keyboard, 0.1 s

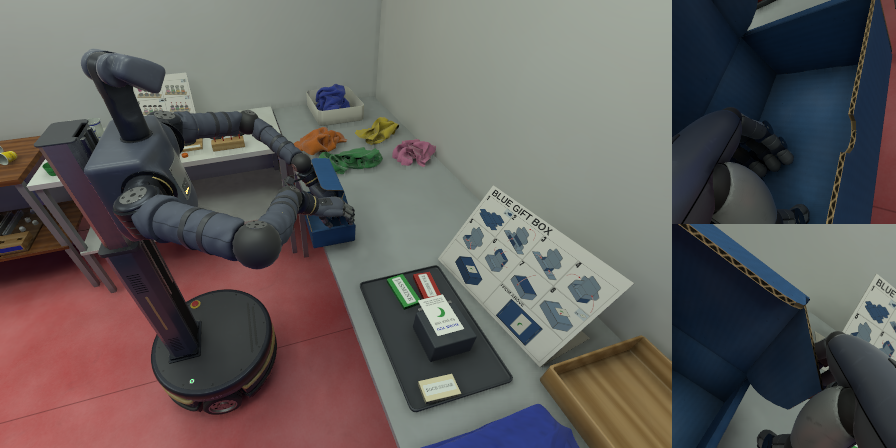R -4 731 846, 25 95 17, 91 -29 31, 47, tips 15 17 124, 20 80 126, 4 77 125, -13 78 122, -27 80 109. L -61 850 1014, 0 100 -1, -82 0 57, 39, tips 15 -18 124, 21 -72 125, 4 -73 125, -12 -75 122, -27 -77 109. Base. Camera 867, -1 66 75, 100 2 0

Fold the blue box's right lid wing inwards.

R> a3 f2 w12 i1 l5 x2 L> x4
